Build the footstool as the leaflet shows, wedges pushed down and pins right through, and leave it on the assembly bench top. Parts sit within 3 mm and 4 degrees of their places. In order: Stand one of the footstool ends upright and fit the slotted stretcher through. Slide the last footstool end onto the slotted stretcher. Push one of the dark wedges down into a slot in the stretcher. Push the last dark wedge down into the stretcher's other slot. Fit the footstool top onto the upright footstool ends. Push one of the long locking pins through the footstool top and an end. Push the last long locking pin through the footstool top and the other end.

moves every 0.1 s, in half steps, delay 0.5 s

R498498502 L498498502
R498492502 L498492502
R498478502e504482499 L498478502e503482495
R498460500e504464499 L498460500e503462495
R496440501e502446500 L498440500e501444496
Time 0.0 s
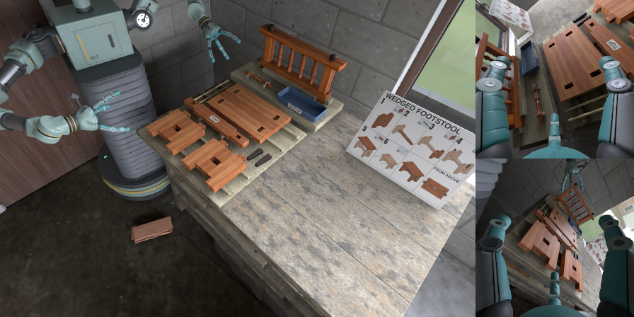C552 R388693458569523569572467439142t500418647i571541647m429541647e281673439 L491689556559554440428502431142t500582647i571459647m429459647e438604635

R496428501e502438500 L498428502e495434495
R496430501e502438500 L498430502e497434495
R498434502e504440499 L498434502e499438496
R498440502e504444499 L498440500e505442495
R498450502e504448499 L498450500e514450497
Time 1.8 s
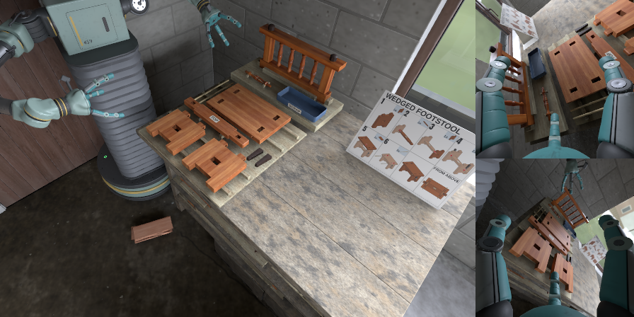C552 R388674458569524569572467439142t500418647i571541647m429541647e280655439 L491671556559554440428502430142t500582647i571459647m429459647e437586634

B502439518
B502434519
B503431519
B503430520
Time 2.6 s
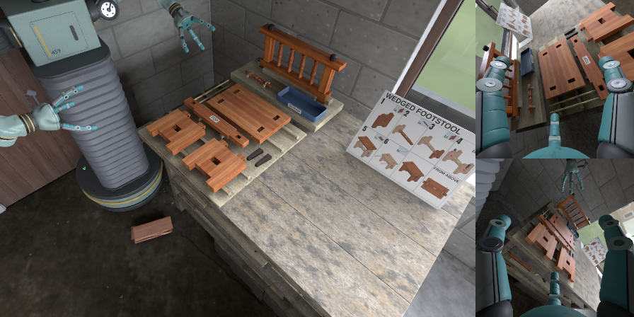C552 R364674437563523574577467445142t500418647i571541647m429541647e258655409 L458671544564554446434502425142t500582647i571459647m429459647e398585617

B502444516
B501451514
B501459512
B501468510
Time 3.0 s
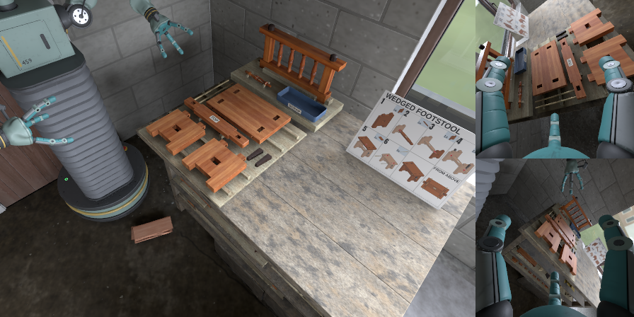C552 R347674421559523578580467450142t500418647i571541647m429541647e244655388 L436670533567554449439502421142t500582647i571459647m429459647e372586603

B500478507
B500489503
B501493504
B505487514
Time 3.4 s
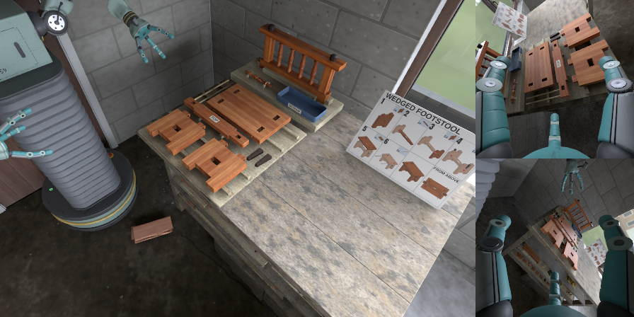C552 R336674409555523580582467453142t500418647i571541647m429541647e235655372 L420670524569554452442503419142t500582647i571459647m429459647e354586593

B510473529
B515459543
B518448552
B521442558
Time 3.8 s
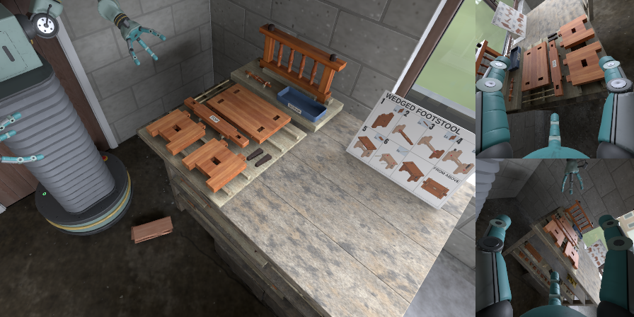C552 R334674405554523581582467454142t500418647i571541647m429541647e232655366 L415670523570554453443502418142t500582647i571459647m429459647e348586589

B522441561
B521443559
B518450553
B515459543
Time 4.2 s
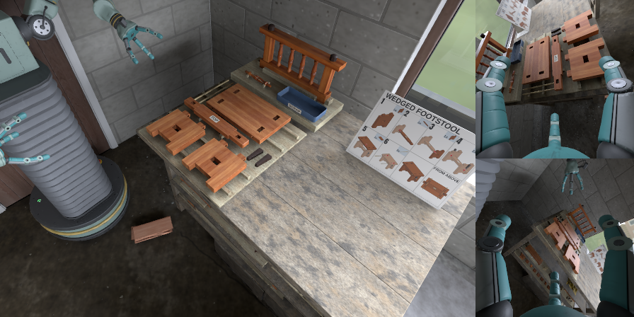C552 R338674400545524586587467464142t500418647i571541647m429541647e240655349 L406671526574554461453502412142t500582647i571459647m429459647e332585583

B510472531
B505485516
B503493506
B506490506
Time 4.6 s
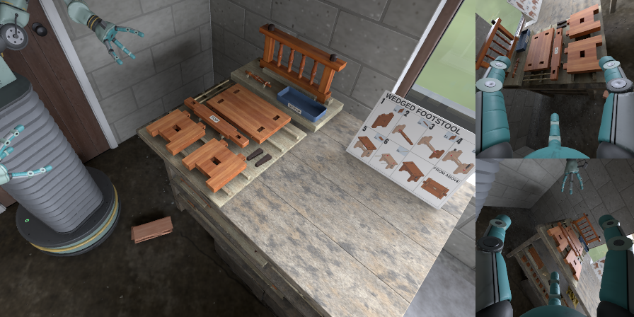C552 R344674389530523593592467479142t500418647i571541647m429541647e257655325 L390670524580554474468503405142t500582647i571459647m429459647e308586571

B513481514
B520471522
R500504482 B526462527
B531454532
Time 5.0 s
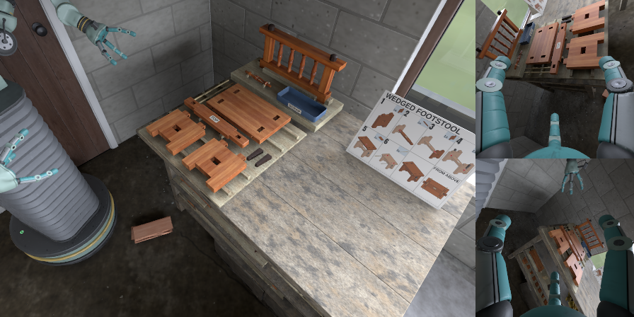C552 R347674387524523594593467484142t500418647i571541647m429541647e264655317 L385670524581554479474502404142t500582647i571459647m429459647e299586566

B536449536
B539445540
B540444541
B540443542
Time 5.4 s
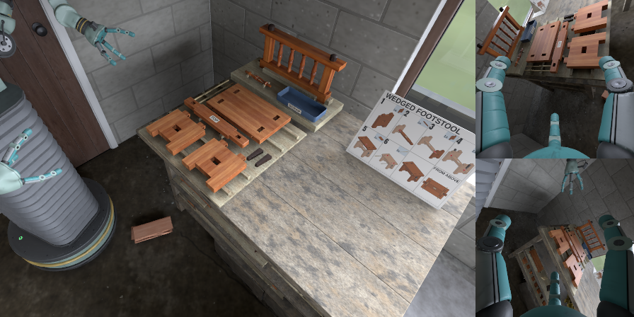C552 R353674381519524595594467490142t500418647i571541647m429541647e274655305 L384671521582554483479502402142t500582647i571459647m429459647e296585555

B539445541
B537447539
B534451535
B530457531
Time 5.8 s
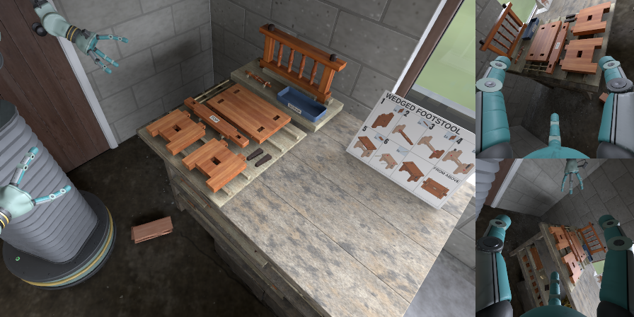C552 R366674366508523597594467500142t500418647i571541647m429541647e296655282 L381670507584554493490502401142t500582647i571459647m429459647e290586533

B525465526
B518473520
B512482513
B506492506
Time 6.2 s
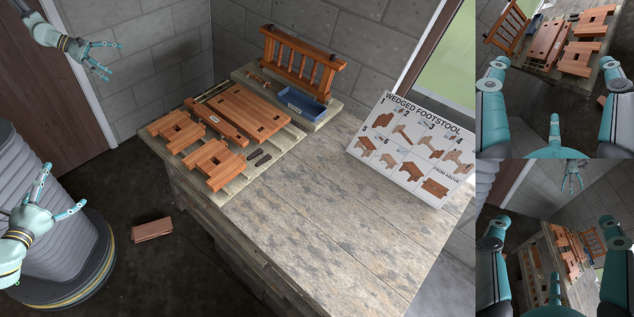C552 R380674352497523597594467510142t500418647i571541647m429541647e320655262 L379670495584554502501502400142t500582647i571459647m429459647e286586511

B506494508
B514488518
B526478533
B537469545
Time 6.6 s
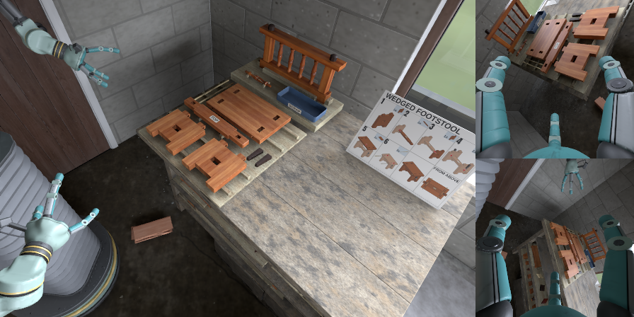C552 R389674346491523597593467516142t500418647i571541647m429541647e334655252 L379670488584554508507503400142t500582647i571459647m429459647e284586499

B545463554
B549460559
B548461559
B544465555
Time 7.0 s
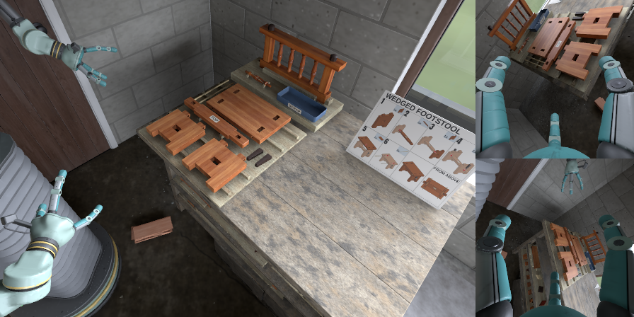C552 R393673349487524596592466521142t500418647i571541647m429541647e345655250 L376671491584554511512501401142t500582647i571459647m429459647e284586494

B537471546
B528478534
B516487520
B507494509
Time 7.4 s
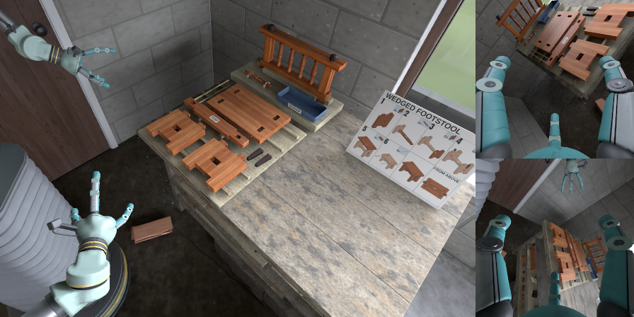C552 R418675349471523593588467535142t500418647i571541647m429541647e383655247 L378670486580555525528503404142t500582647i571459647m429459647e284585477

B509495509
B519491518
B531486530
B541481539
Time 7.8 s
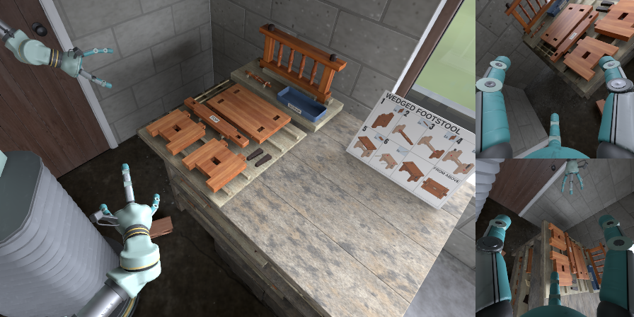C552 R431674355461523589583467545142t500418647i571541647m429541647e407655248 L377671487577554533538502408142t500582647i571459647m429459647e283586466

B549478546
B554477550
B554477551
B552477550
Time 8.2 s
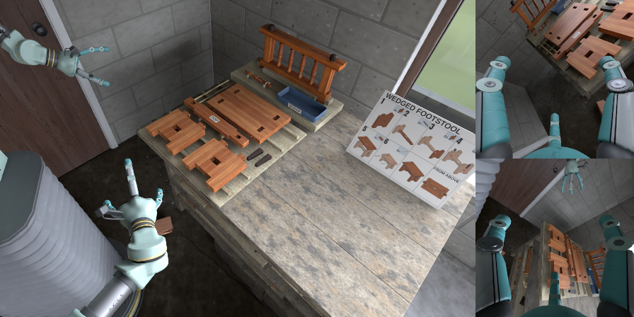C552 R435673360458524587581466548142t500418647i571541647m429541647e420655252 L374670489576554537543502410142t500582647i571459647m429459647e286586463

B547479546
B540483539
B531487530
B520491519
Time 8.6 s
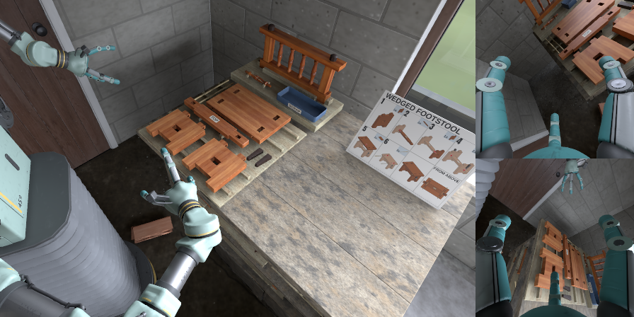C552 R458675372445523581574467559142t500418647i571541647m429541647e455655264 L381670492569555547555503416142t500582647i571459647m429459647e293586455

B510495509
B508498506
B515497513
B527494524
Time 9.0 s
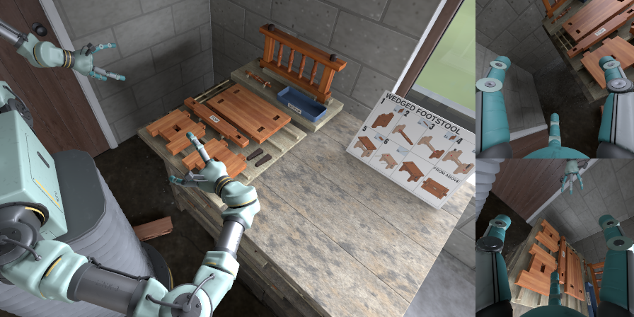C552 R473674386436523574566467567142t500418647i571541647m429541647e482655277 L382670496564554555564502423142t500582647i571459647m429459647e298586448

B539492533
B548491539
B552490543
B553490545
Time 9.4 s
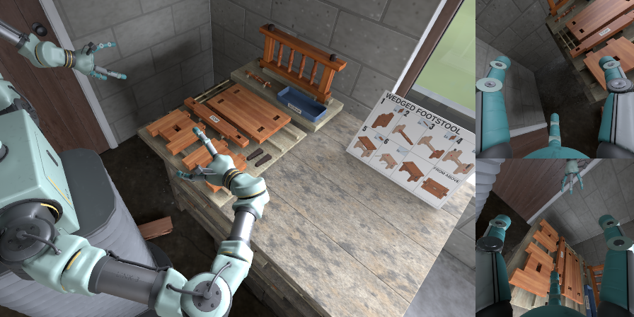C552 R474673389435523572564466569142t500418647i571541647m429541647e489655282 L380670497562554557566502425142t500582647i571459647m429459647e300586447

B551490544
B545491540
B537493533
B527495524
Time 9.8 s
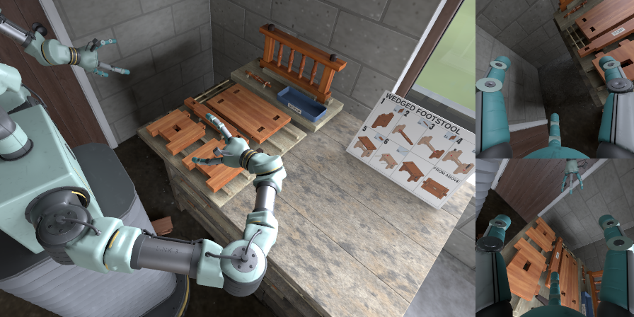C552 R488675409427523564556467576142t500418647i571541647m429541647e513655303 L383671506555555563574502433142t500582647i571459647m429459647e308586448

B516497513
hold
hold
hold
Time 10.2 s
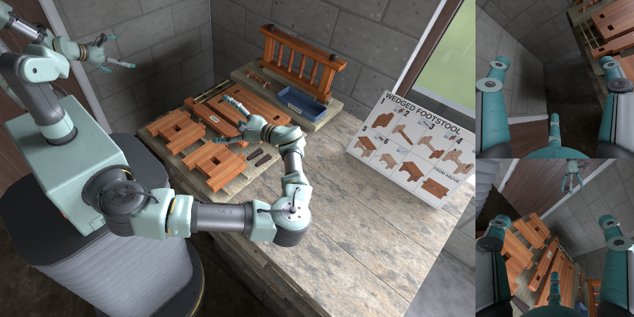C552 R498674430420523555547467582142t500418647i571541647m429541647e535655327 L382671514548554569581502442142t500582647i571459647m429459647e314586446

hold
hold
hold
hold
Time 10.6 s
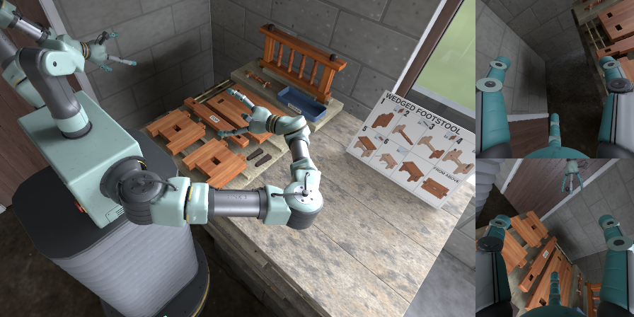C552 R499674434419523554545467583142t500418647i571541647m429541647e539655332 L382670515546554570583502444142t500582647i571459647m429459647e315586446

hold
hold
hold
hold
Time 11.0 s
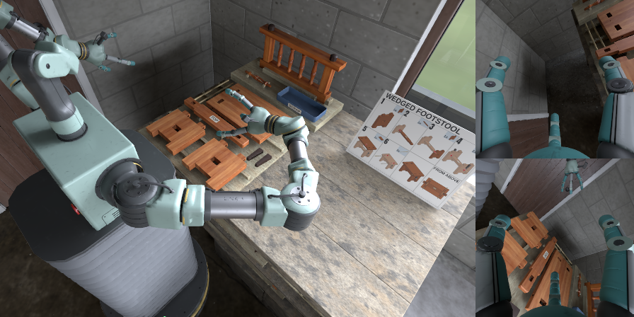C552 R499674434419523554545467583142t500418647i571541647m429541647e539655333 L382671515546554570582502443142t500582647i571459647m429459647e316586448

hold
hold
L502498498500500498500
L505500495496502493500
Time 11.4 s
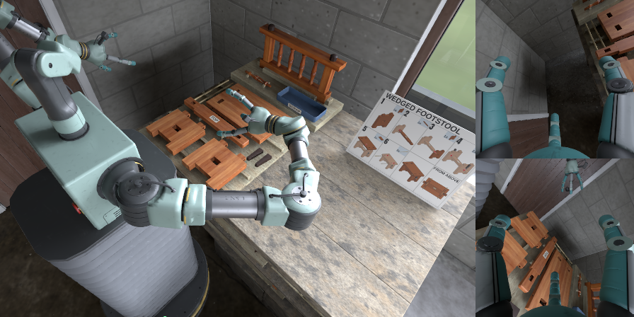C552 R499674434419523554545467583142t500418647i571541647m429541647e539655332 L382670515546554570583502444142t500582647i571459647m429459647e316586447

L513504493491502486500
L523508493485504477500e477532515
L533512491477506468500e470544521
L544516488469510462500e460560525
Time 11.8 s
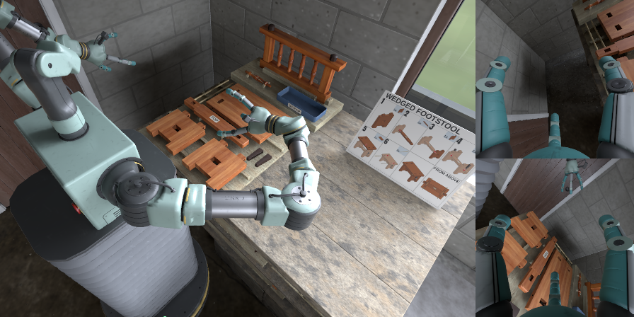C552 R499674434419523554545467583142t500418647i571541647m429541647e539655333 L382671515546554570583502444142t500582647i571459647m429459647e316586447

L554520484461512455500e454576531
L561524478455516453500e453594537
L567528471448518452500e454608543
L572532466441520456500
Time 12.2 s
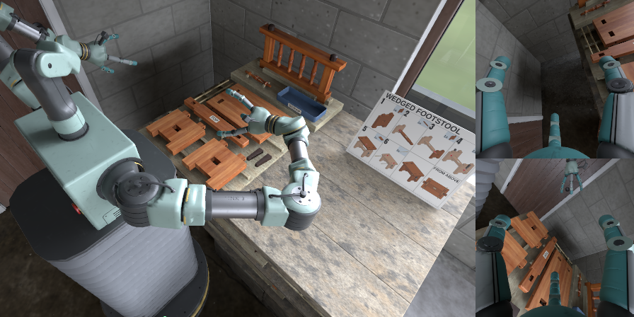C552 R499674434419523554545467583142t500418647i571541647m429541647e539655333 L385672514553554566581490442142t500582647i571459647m429459647e312590449

L576534463436522461500
L577538460433524468500e481636564
L579540458433526476500e495642569
L576546457433524486500e514640573
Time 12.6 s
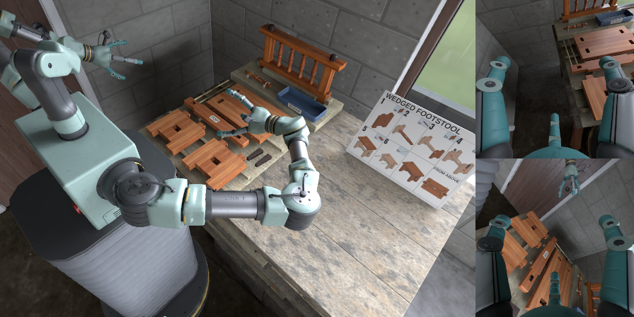C552 R499674434419523554545467583142t500418647i571541647m429541647e539655333 L395676511570552549571459443142t500582647i571459647m429459647e305602453

L575548459434524498500e529636576
L574552463437520510500e548628579
L571550470442516517500e562618578
L569546477448512524500e574610576
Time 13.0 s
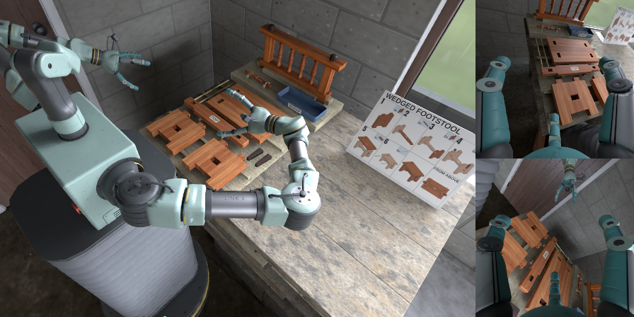C552 R499674434419523554545467583142t500418647i571541647m429541647e539655333 L407681505584549522553429455142t500582647i571459647m429459647e301622462

L566542481453506529500e579596571
L563536486460502533500e588582567
L558530491467498534500
L554524496473496535500
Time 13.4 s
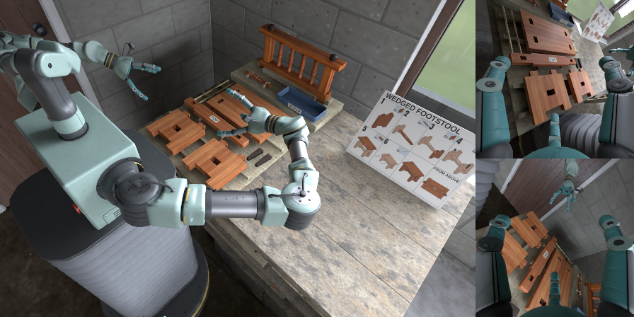C552 R499674434419523554545467583142t500418647i571541647m429541647e539655333 L418689499585553495550417475142t500582647i571459647m429459647e306642473

L547518498478494531500
L541512499484492528500
L531508499488492521500
L522502499491494516500
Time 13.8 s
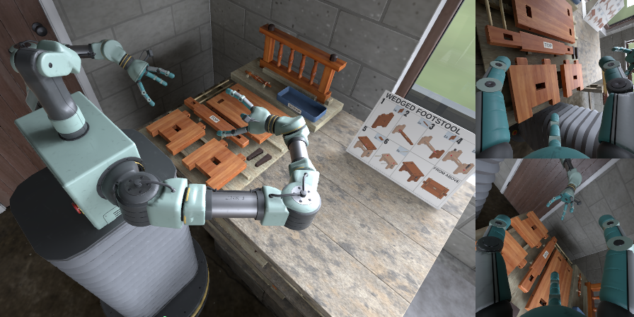C552 R499674434419523554545467583142t500418647i571541647m429541647e539655332 L428696496575562479562422493142t500582647i571459647m429459647e318655483

L512500499
hold
hold
hold
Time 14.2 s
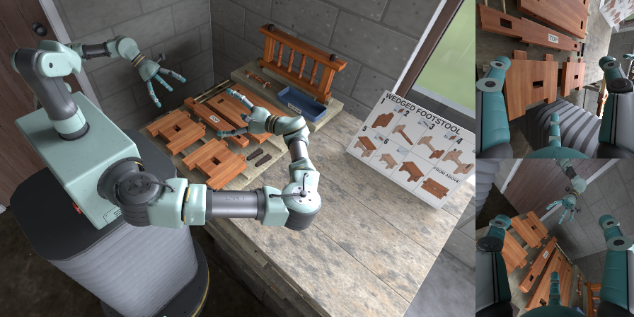C552 R499674434419523554545467583142t500418647i571541647m429541647e539655332 L435699496566571474574432503142t500582647i571459647m429459647e329660489

hold
hold
hold
L499494496
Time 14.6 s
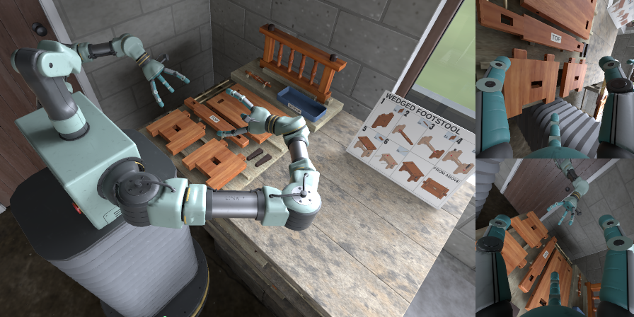C552 R499674434419523554545467583142t500418647i571541647m429541647e539655332 L436700497563573474576436506142t500582647i571459647m429459647e332661490

L499494494
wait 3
R480516494500488490500t500503500i497498500m503498500 L523504495499490513500t500497500i497502500m503502500
R461534492498478482500t500512500i490494500m510494500 L547512490495482526500t500488500i490506500m510506500
R445552492496466472500i490494500m510494500 L567518487494474536500t500488500i490506500m510506500
R439562491495462468500t500503501i496498501m504498501 L575522488493470541500t500490500i490505500m510505500
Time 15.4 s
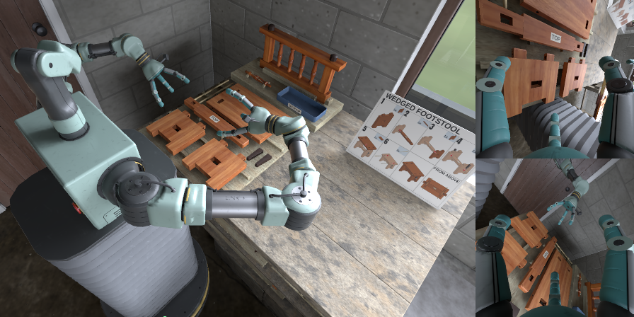C552 R499674434419523554545467583142t500418647i571541647m429541647e539655332 L436699496563573474576436506142t500582647i571459647m429459647e331661490

R438566489494458464500t500511502i485491503m515491503 L575526488495468540500t500493500i491505500m510505500
R440566487496458464500t500500499i499499499m501499499 L573528488496466540500t500495500i490506500m510506500
R444564486496458462500 L569530487498466539500t500495500i491506500m509506500
R450564486496460462500t500498499i501501499m499501499 L567532487498466539500t500494500i492505500m503502500
R457560489496460462500t500513502i484491501m516491501 L567536487500464539500t500493500i496502500m504502500
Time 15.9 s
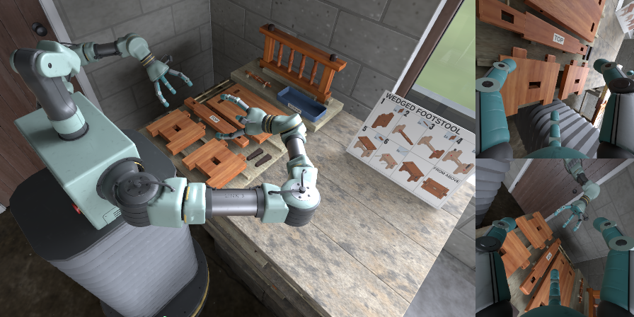C552 R494679433416531544532464587125t500429647i561535647m439535647e539654338 L442702495556580477583446514125t500570647i561465647m439465647e343662495

R461558490496462462500t500501500i502501500m498501500 L567540489502464538500t500492500i497501500m504502500
R466556493497462460500 L567544489504464538500t500501500i495503500m505503500
R469554497497464460500i510506498m490506498 L566546492506464538500t500491500i482510498m517510498
R473552500497464460500 L563550490506462536500t500497500i500500499m501500500
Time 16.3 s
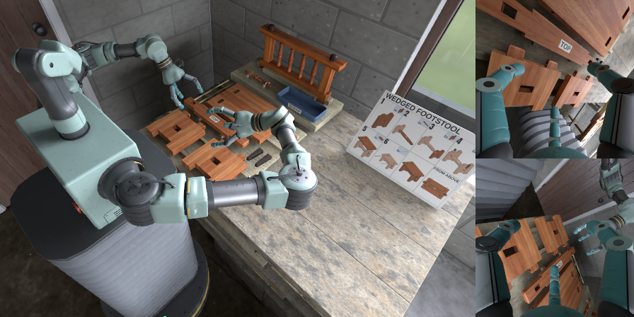C552 R485691431416548524506463593120t500430647i558533647m442533647e538651348 L453707494541589483589465530103t500563647i550471647m450471647e361663498

R476550503499466459500 L563552490508462535500t500496500i499500500m502501500
R479548507499468459500 L563556490510462535500t500501499i509495500m492496500
R482546510501470459500 L559554491511464532500i505497500
R483544516501472457500 L543540492510472525500t500501500m496498500
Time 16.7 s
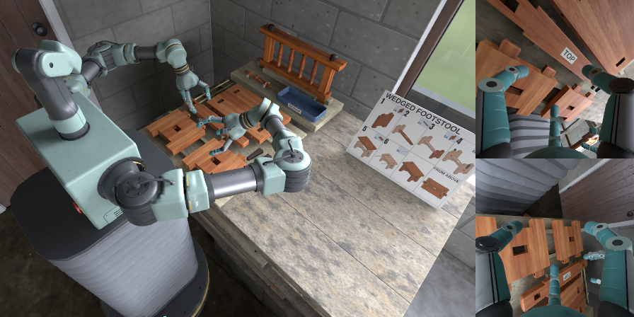C552 R479701430424565507479466592117t500432647i557533648m443533648e535647359 L463714493525596489587483547092t500558647i545474647m454474647e380662498

R484542522503474456500
R482540529505476456500
R481540533507478457500 L500500498
R478540538509482457500
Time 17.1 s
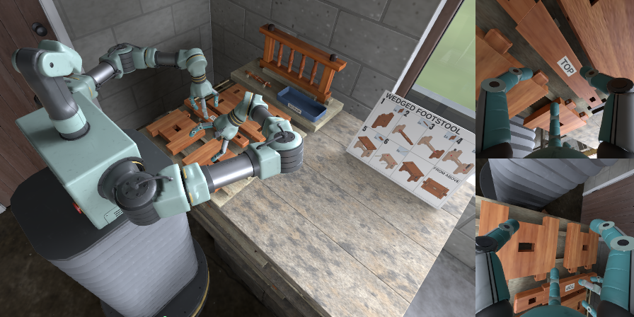C552 R476709430440579494457474586122t500431647i560534647m440534647e531642370 L472723492507600496577497563086t500553647i543475646m457475647e400662494

R476538542511484457500
R473540547513488456500
R472538549513490458500
R478528538512494469500
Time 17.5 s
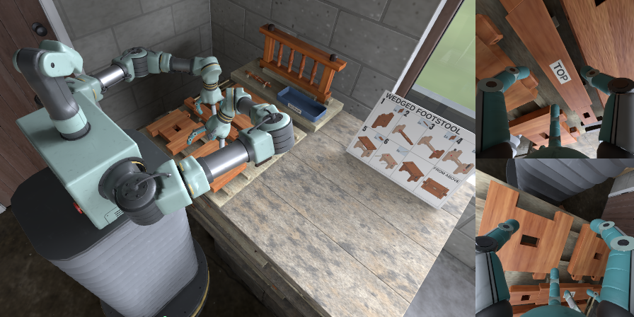C552 R474716434460591488440485579122t500431647i560534647m440534647e524637382 L477727492499600500571501570091t500554647i546473646m454474647e406662491

R484514522508496482500
R493504508
hold
hold
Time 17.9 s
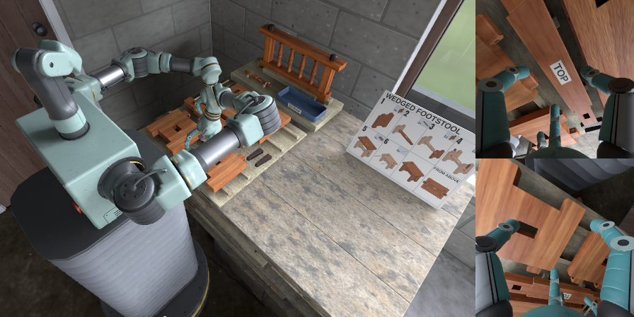C552 R472723441483598490432495573122t500431647i560534647m440534647e514634394 L477727492499600500571501570091t500554647i546473646m454474647e407662491

hold
hold
hold
R499496494
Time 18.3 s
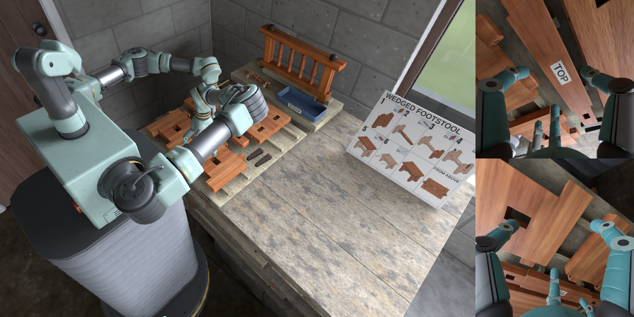C552 R469726445494600494430500571122t500431647i560534647m440534647e509633398 L476727492499600500571501570091t500554647i546473646m454474647e407662491

hold
R501496494
hold
hold
hold
